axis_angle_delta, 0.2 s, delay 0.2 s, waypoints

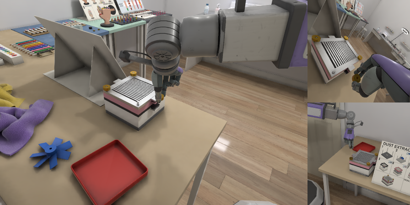R 611 93 904, 0 1 -100, 32 -95 -1, 17, tips 15 29 122, 24 61 123, 6 61 122, -8 29 64, -17 31 56. Base. Camera 391 517 1216, 40 -71 -58, -85 -52 5

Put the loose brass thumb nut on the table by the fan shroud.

position: -1.0 -0.6 -3.4; rotation: -0.06 0.05 -1.00 10.0; gripper: 0.3; thumb: 0.3 2.0 -0.7; index: -0.2 -1.0 -0.3; middle: 0.0 -0.7 -0.3; ring: 0.0 -0.1 -0.1; little: 0.1 0.0 0.1
base: 0.0 0.0 0.0
